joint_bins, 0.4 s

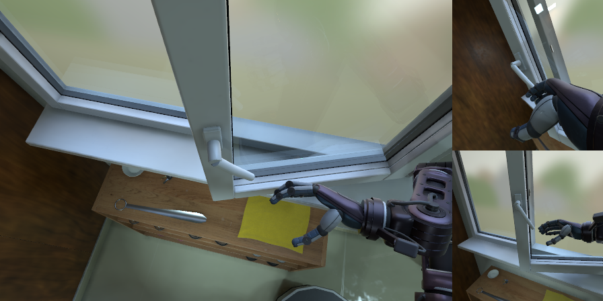R joints 1 90 51 133 70 -73 116, 410 -291 1534, 76 54 -37, 62 -77 17, 62, tips 13 2 104, 18 77 105, 3 78 105, -10 79 102, -23 79 90. Torso joints 874. Camera 471 -182 2023, 13 -39 -91, -97 -23 -4

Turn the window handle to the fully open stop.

155 166 86 132 100 101 192 203 128 128 128 128 128 128 128 128 128 128 128 128 128 128 128 128
